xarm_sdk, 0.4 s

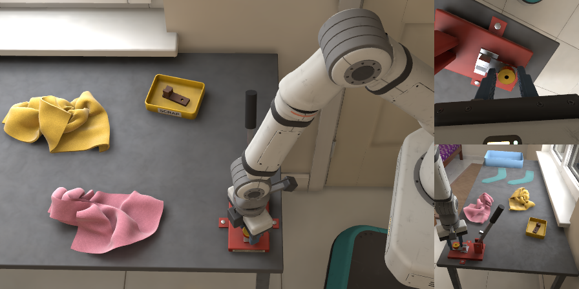R 456 160 42, 0 0 -100, -66 75 0, 34. Camera 325 853 1426, 15 -54 -83, -97 -24 -2
arm.set_servo_cartesian([456.1, 160.0, 42.0, 179.9, -0.1, -138.6])
arm.set_gripper_position(261)

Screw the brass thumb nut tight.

arm.set_servo_cartesian([456.3, 160.1, 42.4, 179.9, -0.1, -87.6])
